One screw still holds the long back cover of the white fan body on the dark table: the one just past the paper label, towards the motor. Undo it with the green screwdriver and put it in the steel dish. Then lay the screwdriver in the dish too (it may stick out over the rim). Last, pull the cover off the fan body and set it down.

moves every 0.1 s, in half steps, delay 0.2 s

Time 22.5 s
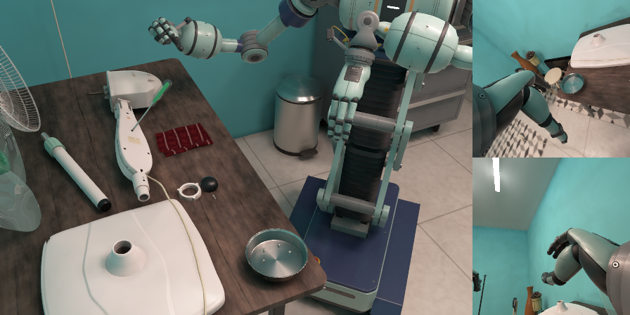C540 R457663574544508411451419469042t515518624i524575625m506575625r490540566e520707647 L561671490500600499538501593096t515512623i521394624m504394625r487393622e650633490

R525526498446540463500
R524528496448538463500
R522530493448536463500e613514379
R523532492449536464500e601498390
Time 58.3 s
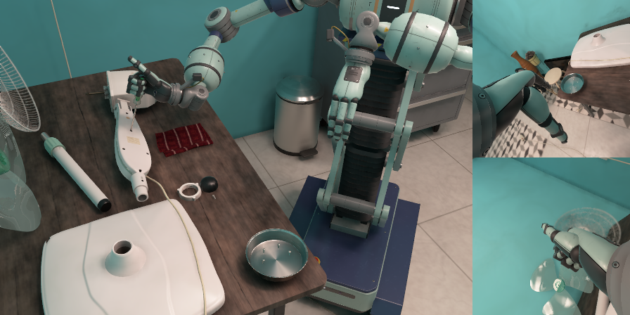C540 R426679541444471422425476562000t569593580i523542562m505539557r488539557e489679639 L561671489500600499538501593096t515512623i521394624m504394625r487393622e650633490

R498504506
hold
hold
R503506503504490501500
R508508502508476502500
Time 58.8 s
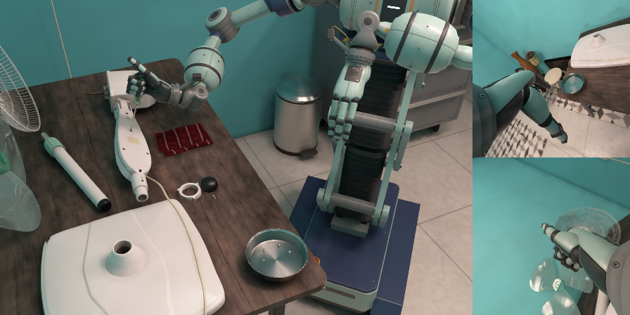C540 R425679541444472422425476562000t570593580i523542562m505539557r488539557e490679639 L562670490500600499538501593096t515512623i521394624m504394625r487393622e650633490

R514508502509462504500e482456514
R518510503513452505500
R520510503515448504500
R521510506515446504500
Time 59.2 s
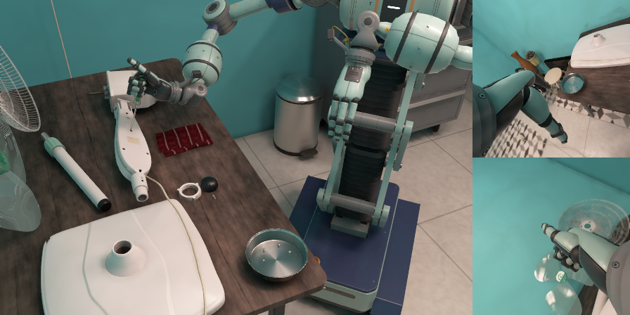C540 R428680539458475413417472548000t570593580i523542562m505539557r488539557e487671643 L562671489500600499538501593096t515512623i521394624m504394625r487393622e650633490

R521510508515446504500
R522510510517446505500
R523510514515444506500
R524508519515444506500
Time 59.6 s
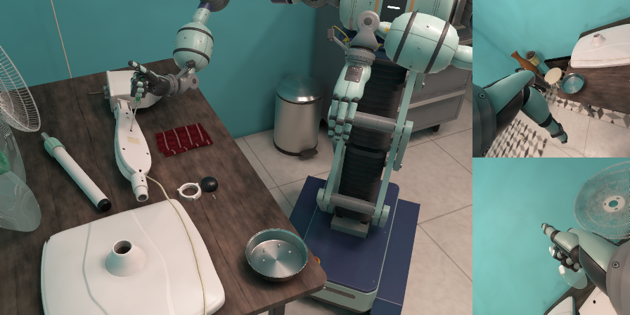C540 R434682538495486401406466509000t570593580i523542562m505539557r488539557e482652646 L562670490500600499538501593096t515512623i521394624m504394625r487393622e650633490

R524508521515444504500
R524508521515444504500
R521508522515446504500
R520508526515444504500
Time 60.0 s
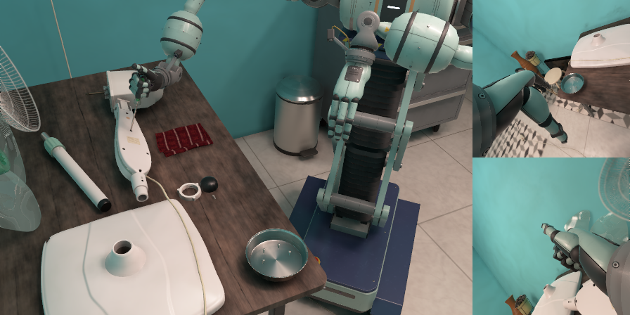C540 R441684540535499406412464468000t570593580i523542562m505539557r488539557e480644644 L561670490500600499538501593096t515512623i521394624m504394625r487393622e650633490

R520508528517444505500
R518508527517444507500
R515508529517446507500
R513508528517446505500
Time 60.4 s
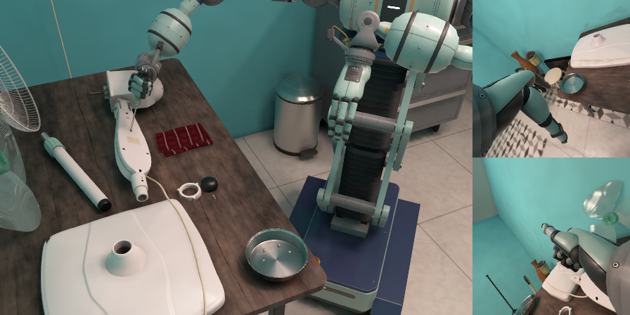C540 R446686544568511428433468433000t570593580i523542562m505539557r488539557e481650644 L561670490500600499538501593096t515512623i521394624m504394625r487393622e650633490

R512506524514456504500
R510506517512468503500
R509504515508480502500
hold
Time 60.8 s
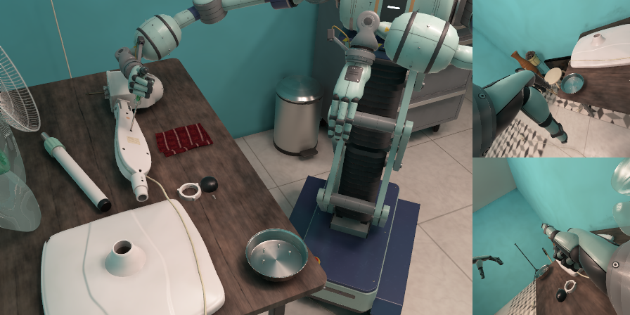C540 R449688550588520458463475411000t570593580i523542562m505539557r488539557e480660633 L561670489500600499538501593096t515512623i521394624m504394625r487393622e650633490

hold
R505502505
hold
Rt495503500m500503494
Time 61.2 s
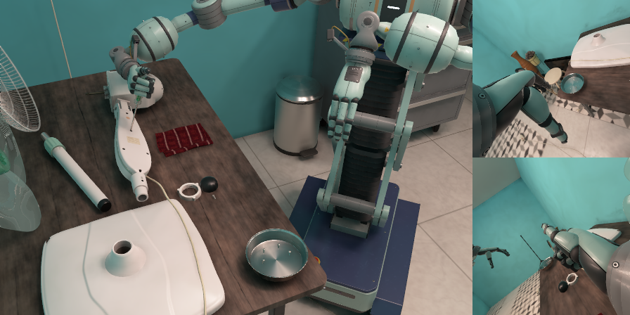C540 R449688551591522466471477407000t570593580i523542562m505539557r488539557e480662629 L561671489500600499538501593096t515512623i521394624m504394625r487393622e650633490

R505500505i500503499m500504500r500502500
Ri500505507m500507513r500505510
R505498505498502499500i500509512m500510519r500509515
R505498503498504499500t495503500i500508510m500512519r500508513
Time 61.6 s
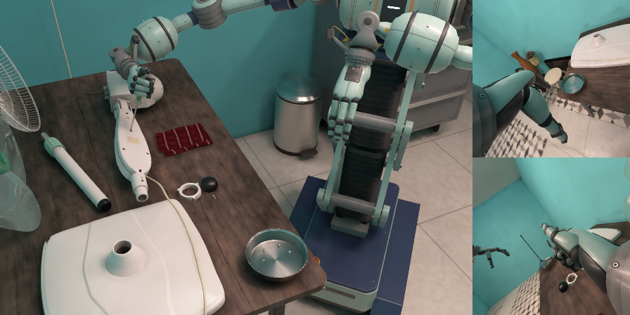C540 R449688551591522466471478407000t569593580i523542562m505539557r488539558e480662628 L561670489500600499538501593096t515512623i521394624m504394625r487393622e650633490

R507498504497506497500t495503500i500506506m500511513r499507509
R506498502497508497500i500506504m500508508r499506506
R504498499494514498500t496502500i500505503m500502501
R502498494492524498500m500498498r500501501
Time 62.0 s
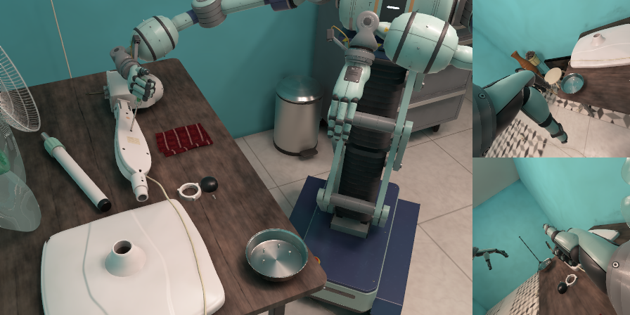C540 R449688551590522463468477408000t566595580i523550575m505551579r488547573e480661631 L561671489500600499538501593096t515512623i521394624m504394625r487393622e650633490

R496496491486536496500t499500500i500502501m499500500r500501501
R495492488483546495500t501499500m499500500
R495492488483550495500r500500499
R492490490485552496500t499501499i500500499r500500499
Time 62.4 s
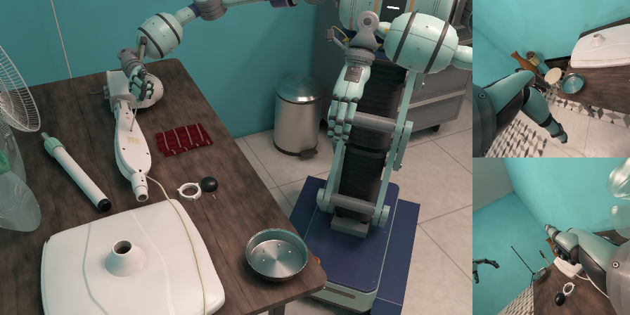C540 R448687548583518447453472417000t563597580i523555578m505553580r488551577e481657638 L561671489500600499538501593096t515512623i521394624m504394625r487393622e650633490

R490490489483552493500t496502499m501500499
R490490491483552493500t495503499i500499499r500500499
R487490495483552495500t495502499
R485488496485552496500t495502499m500500499e503522503
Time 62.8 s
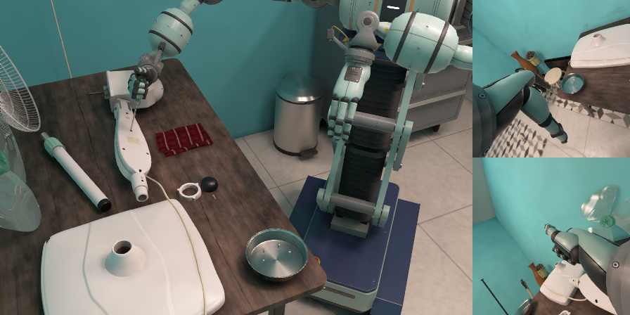C540 R444685542557507418425465444000t562597579i523555578m505554580r488551576e481647645 L561670489500600499538501593096t515512623i521394624m504394625r487393622e650633490

R484488498483552495500e508542508
R482488499483552495500t501500500e513568512
R479490501483552495500
R479490503485550496500
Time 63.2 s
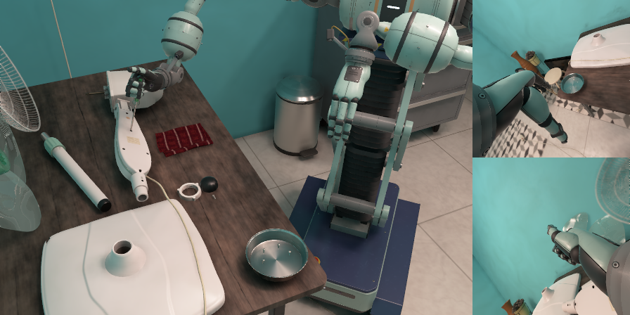C540 R439683539522494403409464482000t557599578i523555578m505554579r488551575e481645645 L561670489500600499538501593096t515512623i521394624m504394625r487393622e650633490

R480492505483552495500
R480490507483552495500t501499501
R479492509485552496500t503499501
R479492509485550496500t504498501
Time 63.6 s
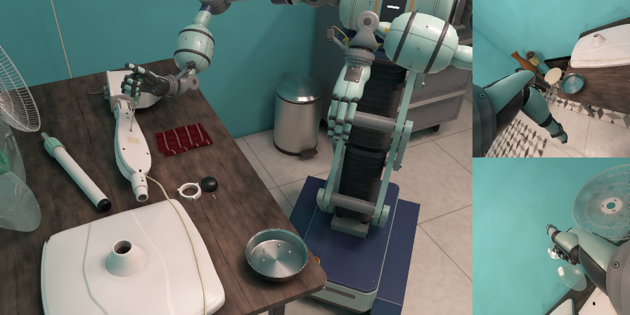C540 R432681539483482403408467522000t559598579i523555578m505554579r488551575e484660647 L561671490500600499538501593096t515512623i521394624m504394625r487393622e650633490

R483494510488540497500
R489496510492528498500t502499500
R496498509494516500500
Rm500500499r500500499
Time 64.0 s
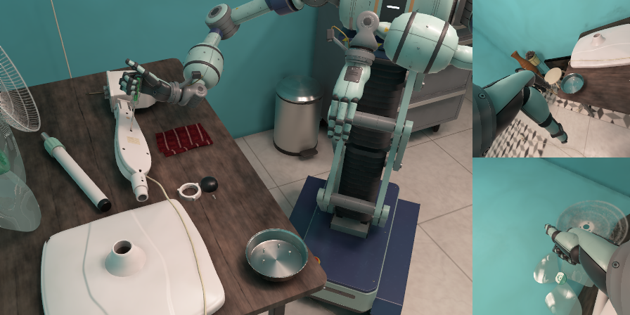C540 R426680540450473418421475556000t563596580i523555578m505554579r488551575e490679642 L561671489500600499538501593096t515512623i521394624m504394625r487393622e650633490

hold
hold
R501500504500500500500m500500499
R500498506500502500500
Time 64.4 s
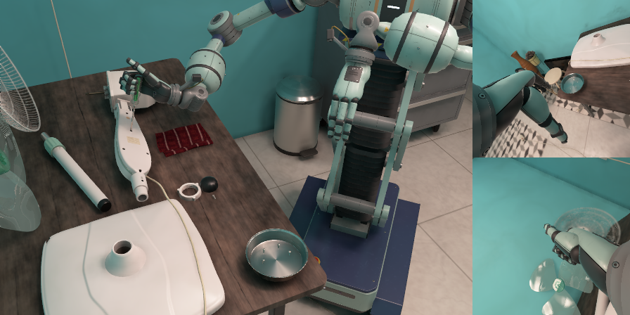C540 R425679541444471422425476562000t565596580i523555578m505554578r488551574e492682639 L561670489500600499538501593096t515512623i521394624m504394625r487393622e650633490

R496498507496510499500
R491496510492522498500
R488494515488536497500
R485494519484546498500
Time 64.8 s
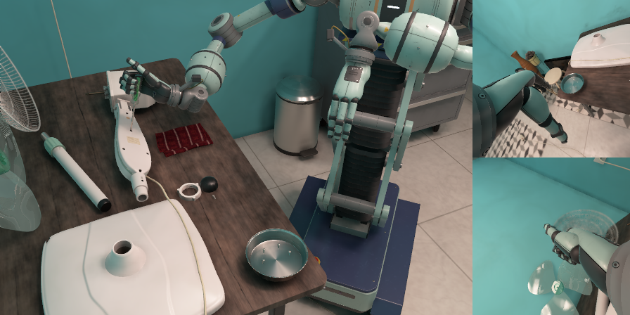C540 R424679541440471426429478566000t565596580i523555578m505554578r488551574e492683638 L561670490500600499538501593096t515512623i521394624m504394625r487393622e650633490

R485494519484550498500e523548398
R488494522485550496500e520536394
R490494524483552495500e519526389
R491494527483552495500e518514385
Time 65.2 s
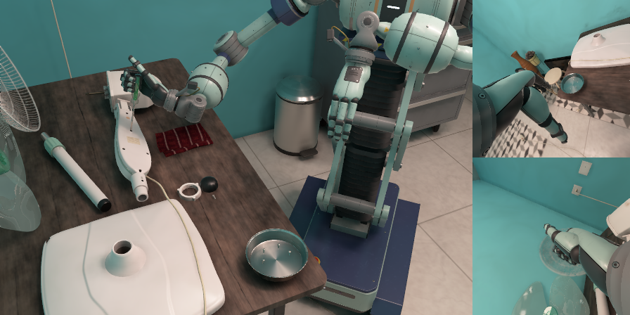C540 R420678546418466453455487588000t565596580i523555578m505554577r488551574e497693625 L561671489500600499538501593096t515512623i521394624m504394625r487393622e650633490

R493496527485552496500e516500384
R495496528484550498500
R499496529484550498500e519482379
R501496529483552495500e523474374
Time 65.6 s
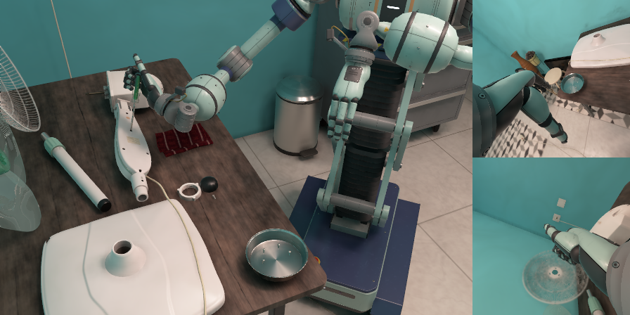C540 R417678552407465492492500600000t565596580i523555578m505554577r488551574e500696606 L561670489500600499538501593096t515512623i521394624m504394625r487393622e650633490

R504500530483552495500e519456373
R509500529485550496500e511436379
R510498523486540496500e506424400
R511498520490528497500e498426423
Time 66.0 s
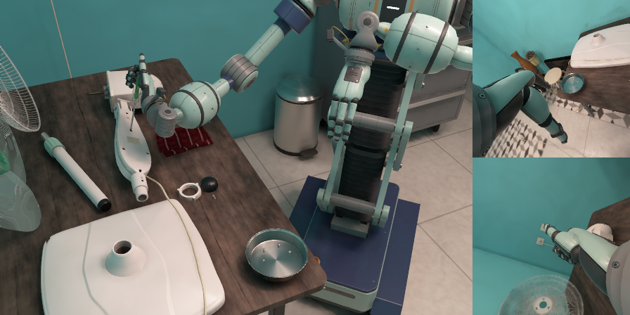C540 R417678559411469532530512595000t565596580i523555578m505554577r488551574e503693585 L561671489500600499538501593096t515512623i521394624m504394625r487393622e650633490

R510498515494514498500
hold
hold
hold
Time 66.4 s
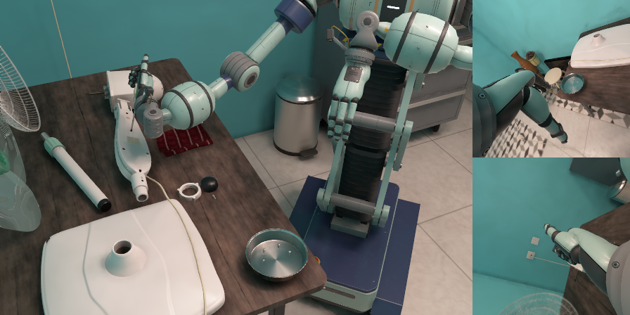C540 R419679562417473549546517587000t565596580i523555578m505554577r488551574e504684573 L561671489500600499538501593096t515512623i521394624m504394625r487393622e650633490

hold
hold
R506496508
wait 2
R507496506
hold
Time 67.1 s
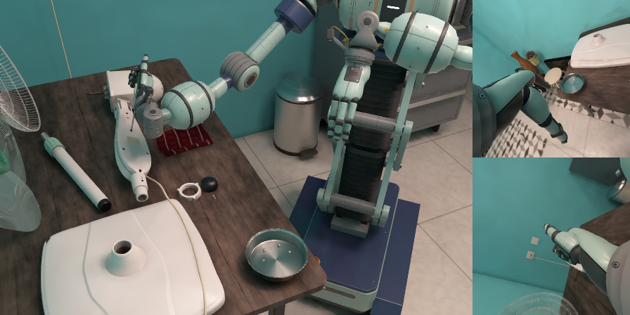C540 R418679562417473549546517587000t565596580i523555578m505554577r488551574e504684573 L561671489500600499538501593096t515512623i521394624m504394625r487393622e650633490

R506496508i500499499m500500499r500500499
Ri500499498
Rm500499498r500499498
Ri500499497m500499497r500499498
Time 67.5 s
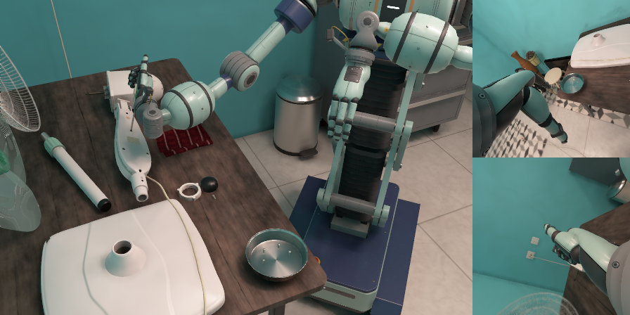C540 R418679562417473549546517587000t565596580i523554577m505554577r488551574e504683573 L561671489500600499538501593096t515512623i521394624m504394625r487393622e650633490

R506498508500502500500i500499497m500499497r500499497
R506500508i500499497m500499497
R508502508i500499496m500499496r500499497
R508504510i500499496r500499497
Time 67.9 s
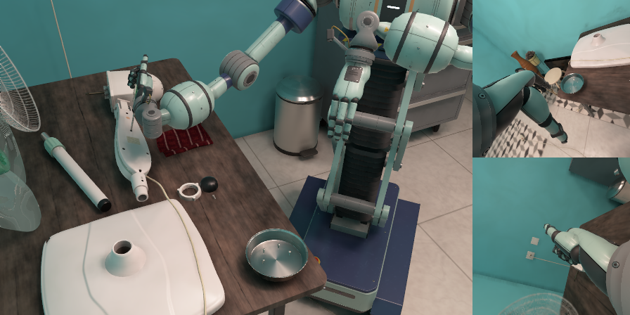C540 R418679561417473550547517587000t565596580i522553575m505553575r488550572e503682572 L561670490500600499538501593096t515512623i521394624m504394625r487393622e650633490

Ri500499495m500499495r500499496
Ri500499495
R506504508i500499495m500500494r500500495
Ri500499495m500500494r500500495
